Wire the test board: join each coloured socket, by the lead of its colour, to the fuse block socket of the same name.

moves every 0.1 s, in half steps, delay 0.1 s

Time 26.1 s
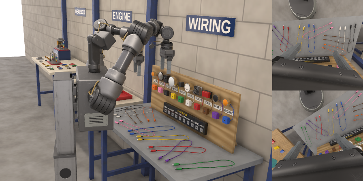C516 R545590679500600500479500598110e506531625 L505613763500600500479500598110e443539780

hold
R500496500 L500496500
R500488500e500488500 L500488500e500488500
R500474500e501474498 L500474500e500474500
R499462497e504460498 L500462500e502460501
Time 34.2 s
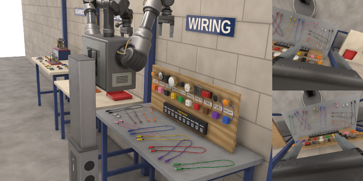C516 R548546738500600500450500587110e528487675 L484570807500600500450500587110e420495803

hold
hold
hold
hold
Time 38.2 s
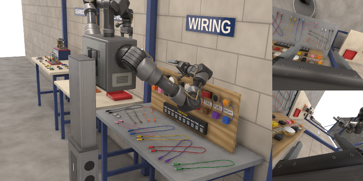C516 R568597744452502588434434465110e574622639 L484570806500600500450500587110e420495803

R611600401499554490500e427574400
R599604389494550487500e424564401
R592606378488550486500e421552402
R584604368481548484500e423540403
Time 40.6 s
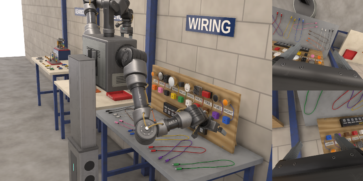C516 R610658629558557559429500570110e516635566 L484569806500600500450500587110e420495803

hold
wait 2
L500502500
L502506504499504497500
L507510509497508493500
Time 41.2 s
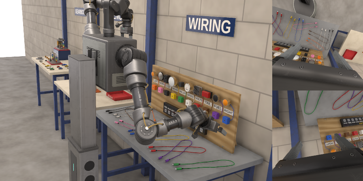C516 R611658629558557559429500570110e516635566 L484570806500600500450500587110e420495803

L509516512494510490500
L510522518494514487500e479542534
L513528522494516483500e474554543
L516534524493520477500e470566547
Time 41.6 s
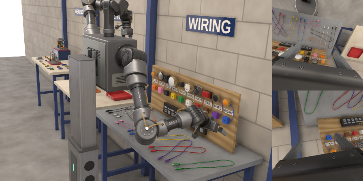C516 R611658629558557559429500570110e516635566 L486573809507600496458506590110e418499807

L520538526494520475500e465572547
L521544527493522473500e462584547
L522546529495522469500e461594546
L523552532497520466500e457608544
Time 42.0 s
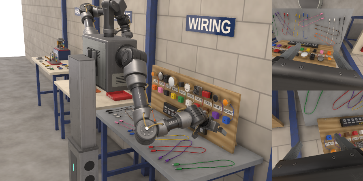C516 R611658629558557559429500570110e516635566 L490581814523597489473517595110e411513816

L523556535498518464500e453618540
L522558534499516462500e454624531
L521562536502514462500e451636524
L516564535505510461500
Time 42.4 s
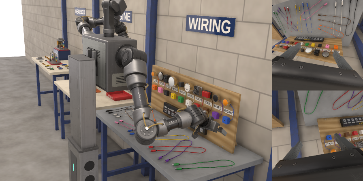C516 R611658629558557559429500570110e516635566 L494592820545588484490523597110e403536824

L513568536507506460500
L510572534510502464500
L506576534511498467500e461650476
L499576532511494469500e465644465
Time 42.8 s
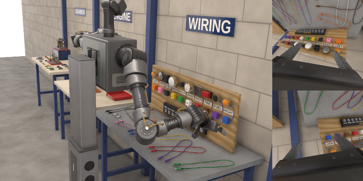C516 R611658629558557559429500570110e516635566 L497606827565575486500519598110e394564825

L494578529512490472500e465638453
L489580526513488478500e468630444
L482580522513486482500e475624436
L480580518513484487500e478614431
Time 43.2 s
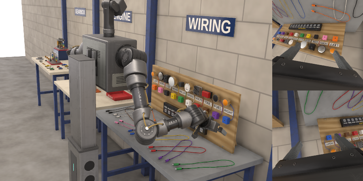C516 R611658629558557559429500570110e516635566 L495621833578563496496511599110e387591816

L478580513511484490500e482602429
L476576509509484493500e487590429
L476572504508484495500e489580428
L476566502508486498500e492570432
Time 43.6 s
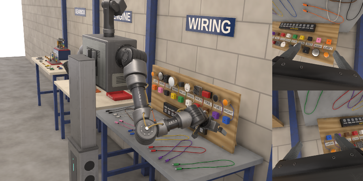C516 R611658629558557559429500570110e516635566 L491637836582557508486505599110e384612803

L476562497506488501500e496558437
L479552497504488500500e498548445
L482544494503490502500e497536454
L487534495503492502500e498528464
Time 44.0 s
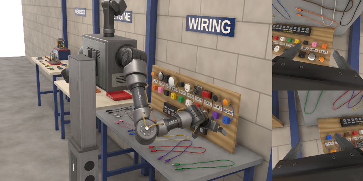C516 R611658629558557559429500570110e516635566 L487648835581556517478501598110e383624790

L490522497e500518477
L494512499
hold
hold
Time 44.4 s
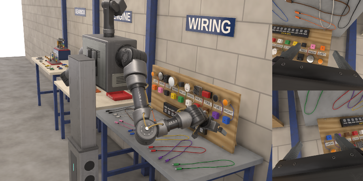C516 R611658629558557559429500570110e516635566 L485652835580557520476500597110e382628785

L503500495500502500460
L508496491497508501460
L515492483497518501460
L520488479496526500460
L525488470496534500460
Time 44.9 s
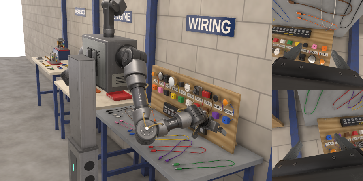C516 R611658629558557559429500570110e516635566 L486651833581557515481501598093e383627787

L528486465493538500460
L529486464492540502466
L527486463492542502500
L525488462493542503500
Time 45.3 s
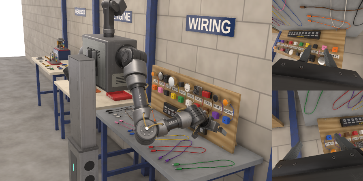C516 R611658629558557559429500570110e516635566 L491649827581558493505505600036e386621797

L524490461495542501500
L522492459495542501500e534450560
L519494460495542504500e537444559
L516496461495542504500e544444559
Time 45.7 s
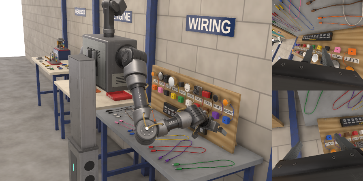C516 R611658629558557559429500570110e516635566 L496647819575558468533509594031e393613808

L515496460495542504500e552450554
R500500500 L515498460497542505500e557458548
L513500459497542505500e565464543
L510504460499542506500e569472537
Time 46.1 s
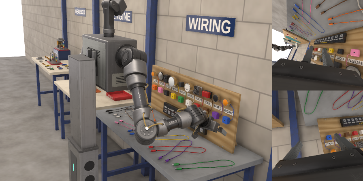C516 R611658629558557559429500570110e516635566 L499646811561559447558513581031e402603819

L507506460499540506500e573474534
L507508460500542507500e578484526
L506510459500542507500e580484522
L506512459501542505500e581482520
